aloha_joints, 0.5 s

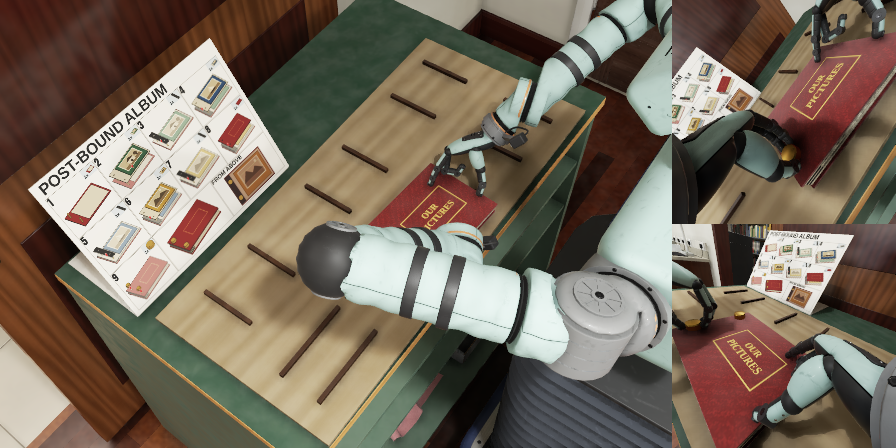R joints 58 63 -81 117 43 -27 92, 412 -86 47, -19 54 -82, 94 33 0, 54, tips 14 -5 103, 13 87 104, 6 36 62. L joints 98 45 -122 132 41 -76 144, 378 99 51, 3 -1 -100, -97 26 -3, 20, tips 13 -24 104, 20 -56 105, 5 -57 104. Torso joints 272. Base. Camera -5 711 1226, 38 -42 -82, -80 -60 -6
[1.703, 0.791, -2.125, 2.309, 0.713, -1.335, 2.514, 0.24, 0.013, -0.024, 0.104, 0.020, -0.056, 0.105, 0.005, -0.057, 0.104, 1.006, 1.103, -1.421, 2.046, 0.744, -0.469, 1.601, 0.67, 0.014, -0.005, 0.103, 0.013, 0.087, 0.104, 0.006, 0.036, 0.062, 0.272, 0.000, 0.000, 0.000]

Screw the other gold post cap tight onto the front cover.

[1.721, 0.846, -2.167, 2.301, 0.544, -1.126, 2.319, 0.00, 0.018, -0.059, 0.086, 0.017, -0.039, 0.099, 0.004, -0.041, 0.098, 0.990, 1.099, -1.410, 2.045, 0.725, -0.471, 1.606, 0.64, 0.011, -0.004, 0.103, 0.013, 0.087, 0.105, 0.006, 0.036, 0.062, 0.272, 0.000, 0.000, 0.000]
